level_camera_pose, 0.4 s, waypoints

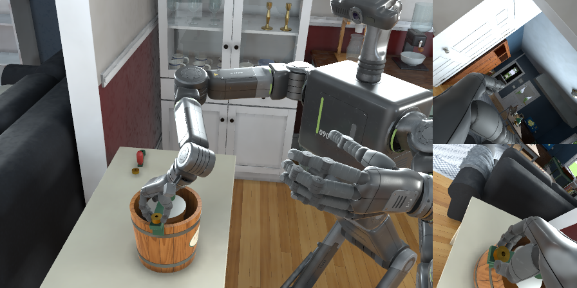R -131 724 863, 0 100 0, -93 0 37, 22, tips 15 28 124, 24 64 125, 6 66 126, -10 43 56, -22 42 51. L 147 284 490, -73 -16 66, 65 11 75, 96, tips 15 12 123, 21 -106 124, 4 -106 125, -13 -107 122, -28 -104 102. Base. Camera 964, 2 50 87, 100 -4 0
R467681466500600500407500537022t500500500i500500500m500500500r500500500l500500500 L537571372427484566565511575096t500500500i500500500m500500500r500500500l500500500 B500500500

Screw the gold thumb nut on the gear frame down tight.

R467681466500600500468500595007t500510498i499493498m500494498r500499500l501500500 L537571373427484566565511575096
